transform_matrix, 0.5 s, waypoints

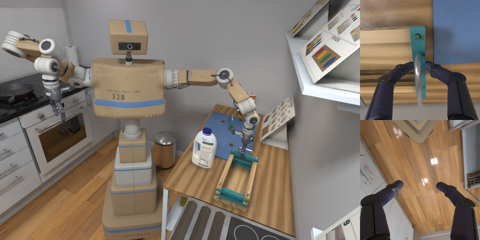R 294 -311 332, 1 0 -100, 80 61 0, 62, tips 0 -40 146, 0 39 147. L 373 623 110, 3 1 -100, -82 57 -2, 15, tips 0 15 145, 0 -16 146. Base. Camera 1212 69 837, -85 18 -50, 16 98 7
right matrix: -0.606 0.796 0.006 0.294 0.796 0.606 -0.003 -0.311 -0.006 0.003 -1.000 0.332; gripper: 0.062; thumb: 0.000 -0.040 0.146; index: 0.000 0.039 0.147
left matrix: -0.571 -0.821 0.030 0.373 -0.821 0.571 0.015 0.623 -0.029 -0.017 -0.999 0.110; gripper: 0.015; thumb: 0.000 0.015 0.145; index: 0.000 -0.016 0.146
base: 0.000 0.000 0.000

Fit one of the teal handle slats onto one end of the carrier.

right matrix: -0.606 0.796 0.006 0.294 0.796 0.606 -0.003 -0.311 -0.006 0.003 -1.000 0.331
left matrix: -0.571 -0.820 0.030 0.373 -0.820 0.572 0.015 0.624 -0.029 -0.017 -0.999 0.112; gripper: 0.023; thumb: 0.000 0.020 0.145; index: 0.000 -0.021 0.146
